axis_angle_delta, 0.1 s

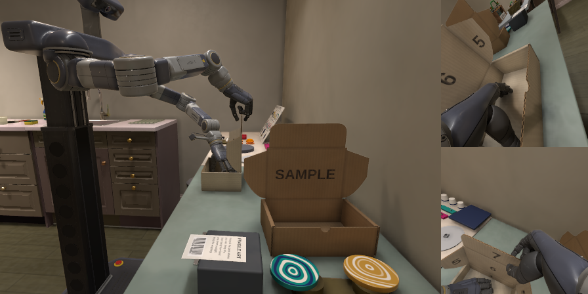R 593 6 270, -2 34 -94, 100 4 0, 7, tips 15 31 124, 16 63 125, 6 43 74, -10 40 66, -22 39 60. L 500 76 10, 1 -1 -100, -56 83 -1, 96, tips 15 20 118, 21 -111 120, 4 -116 119, -12 -116 116, -28 -113 96. Base. Camera 614 -932 357, -11 97 -21, 99 11 -1

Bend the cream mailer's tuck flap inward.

right position: 0.1 0.0 0.0; gripper: 0.2; thumb: 0.0 0.2 0.0; index: 0.0 -0.2 0.0; middle: 0.0 0.1 0.0; ring: 0.0 0.0 -0.1; little: 0.1 0.0 0.0
left position: -0.2 0.1 -1.0; rotation: 0.17 0.81 -0.56 0.4; thumb: 0.1 -0.8 0.2; index: 0.0 0.1 0.1; middle: 0.0 0.3 0.2; ring: 0.0 0.0 0.0
base: 0.0 0.0 0.0
